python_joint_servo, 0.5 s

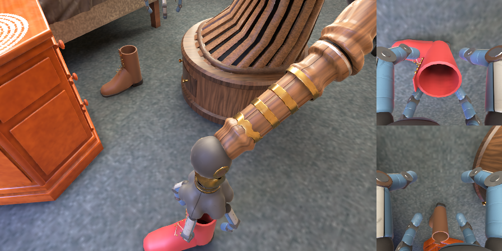R joints -4 -23 14 121 5 -99 -98, 354 -324 311, 0 0 -100, 0 100 0, 124, tips 0 -72 179, 72 0 179, 0 72 179, -72 0 179. L joints -74 -55 62 69 61 -55 32, 317 733 192, 0 0 -100, -64 -77 0, 113, tips 0 66 178, 66 0 179, 0 -66 179, -66 0 178. Torso joints 23. Camera 400 989 867, -9 -65 -75, -99 13 1
right.servo_j([-0.064, -0.398, 0.245, 2.109, 0.095, -1.722, -1.719])
right.gripper.move(0.124)
right.move_thumb(0.000, -0.072, 0.179)
right.move_index(0.072, 0.000, 0.179)
right.move_middle(0.000, 0.072, 0.179)
right.move_ring(-0.072, 0.000, 0.179)
left.servo_j([-1.295, -0.961, 1.076, 1.202, 1.071, -0.965, 0.555])
left.gripper.move(0.113)
left.move_thumb(0.000, 0.066, 0.178)
left.move_index(0.066, 0.000, 0.179)
left.move_middle(0.000, -0.066, 0.179)
left.move_ring(-0.066, 0.000, 0.178)
torso.move(0.023)

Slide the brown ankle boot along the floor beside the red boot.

right.gripper.move(0.125)
left.servo_j([-1.113, -0.901, 1.204, 1.545, 0.873, -1.272, 0.643])
left.gripper.move(0.118)
left.move_thumb(0.000, 0.068, 0.179)
left.move_index(0.068, 0.000, 0.179)
left.move_middle(0.000, -0.069, 0.178)
left.move_ring(-0.069, 0.000, 0.179)
